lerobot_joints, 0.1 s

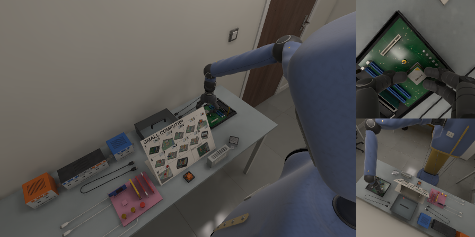R joints 87 54 -123 76 -55 6 76, 772 -598 30, -1 0 -100, 79 61 -1, 34, tips 0 -29 159, 15 28 160, -15 27 160. Torso joints 850. Base. Camera 135 196 1065, 52 -42 -74, -65 -76 -3
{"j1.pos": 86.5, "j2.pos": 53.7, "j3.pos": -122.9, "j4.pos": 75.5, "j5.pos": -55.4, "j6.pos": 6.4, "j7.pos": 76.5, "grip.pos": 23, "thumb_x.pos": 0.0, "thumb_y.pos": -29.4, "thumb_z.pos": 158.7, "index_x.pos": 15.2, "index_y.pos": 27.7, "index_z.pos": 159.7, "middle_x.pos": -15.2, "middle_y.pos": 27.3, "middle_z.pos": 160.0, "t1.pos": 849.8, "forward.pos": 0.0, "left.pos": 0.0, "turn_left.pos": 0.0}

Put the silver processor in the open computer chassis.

{"j1.pos": 86.2, "j2.pos": 53.7, "j3.pos": -122.5, "j4.pos": 75.4, "j5.pos": -55.4, "j6.pos": 6.3, "j7.pos": 76.4, "grip.pos": 13, "thumb_x.pos": 0.0, "thumb_y.pos": -26.5, "thumb_z.pos": 157.6, "index_x.pos": 15.2, "index_y.pos": 24.9, "index_z.pos": 158.7, "middle_x.pos": -15.2, "middle_y.pos": 24.4, "middle_z.pos": 159.0, "t1.pos": 850.1, "forward.pos": 0.0, "left.pos": 0.0, "turn_left.pos": 0.0}
